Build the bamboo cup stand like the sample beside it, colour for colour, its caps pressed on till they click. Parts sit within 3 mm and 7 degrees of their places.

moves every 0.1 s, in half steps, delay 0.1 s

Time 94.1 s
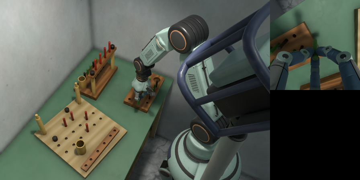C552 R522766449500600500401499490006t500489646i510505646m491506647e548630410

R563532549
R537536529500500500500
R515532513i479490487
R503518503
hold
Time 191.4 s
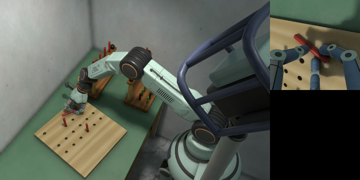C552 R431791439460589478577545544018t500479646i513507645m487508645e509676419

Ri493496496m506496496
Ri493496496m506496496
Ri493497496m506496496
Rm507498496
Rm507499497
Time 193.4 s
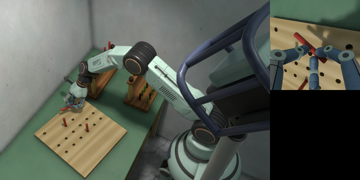C552 R432778440460589477578545543013t500479646i510504643m489504643e512668417

R552440506501494490500
R562428507501490484500
R566426510501486475500
R563432512502486471500
R556440514505486468500
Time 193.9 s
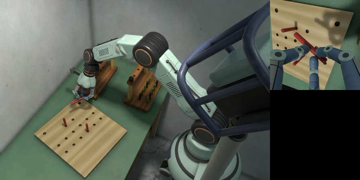C552 R448761442475594476579534550013t500479646i510504643m489504643e520654415

R553448517507488467500
R550454520507490467500
R545462523509490467500
R543466525512490466500
R540470526512492466500
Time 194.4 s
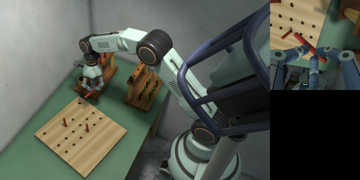C552 R464748448508598483580503560013t500479646i510504643m489504643e522650413

R540472528514492466500
R538474527516494467500
R536474527517496469500
R537476525519496470500
R539478525521496471500
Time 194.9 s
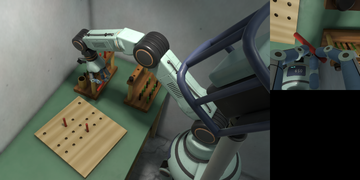C552 R474741455534594496574476562013t500479646i510504643m489504643e520652412

R538478527521496471500
R536478527523496471500
R538476527525498472500
R540476528524498474500
R541478530524498474500
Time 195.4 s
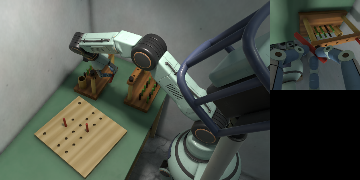C552 R486734463559579517561442554013t500479646i510504643m490504643e518653410

R543478531525498476500
R547478534527498477500
R551478539529498477500
R561482548529498479500
R569486559526498480500
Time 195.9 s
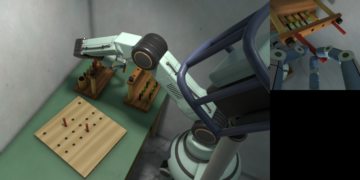C552 R499728473572560534547421539013t500479646i510504643m490504643e519652410

R575492567521498485500
R576500569513500489500
R569512563
R554524551502498499500
R531530530
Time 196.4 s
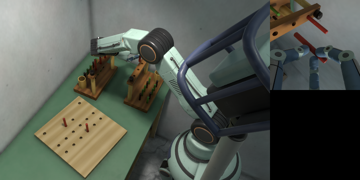C552 R519729491578547542538412528013t500479646i510504643m490504643e525651418

R511530512
R501520502500500500500
hold
hold
hold
R501502498
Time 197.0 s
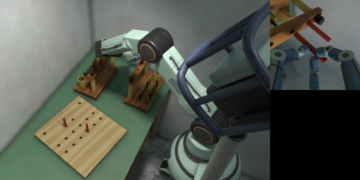C552 R521733493578547542538412528013t500479646i510504643m490504643e525653420

R500506500
R500510500
R500510500
R500512500
R500512500
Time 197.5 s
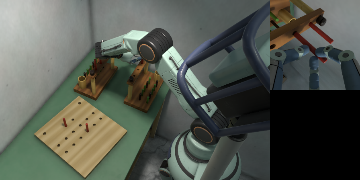C552 R521735493578547542538412528013t500479646i510504643m490504643e524654420

R500512500
R500512500499500502500
R500512500
R501510498
R501508498
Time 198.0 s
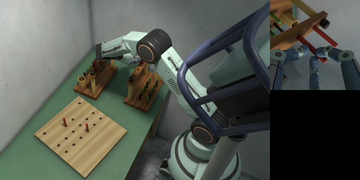C552 R521738493577548542539412528013t500479646i510504643m490504643e523655421

hold
hold
Ri494499497m506499497
R499498502i498499499m502500499
Rt500499500i501500500m499500500
R500498500i502501500m498501500
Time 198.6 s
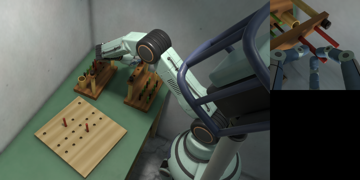C552 R521739493577548542539412528013t500479646i510504643m489504643e523656421

R493494496
R488490492i504503501m496503501
R490480493i505504503m495505503
R492472492i506505503m495505503
R484472475m496504502
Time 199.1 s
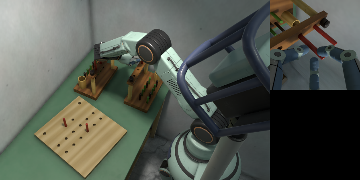C552 R519735491577548542539412528021t500478646i515507644m485507645e524654419

R469476454m497502501
R455488433498498501500i502502501
R446502420491498502500m499501501
R445512422484494506500
R447516429476490510500
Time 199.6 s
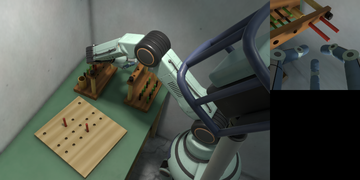C552 R510732478576550542540414531027t500478646i519511646m482510646e521651412

R455516439471488513500
R460518449471486515500
R465518455471486515500
R466518457471486515500
R468518460473486515500
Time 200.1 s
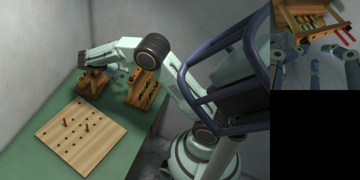C552 R496737460563569535543431558028t500478646i519511646m481511647e521647404

R469518462475486516500
R471518465475486516500
R471518465474484518500
R471518463476484520500
R471518463476484520500
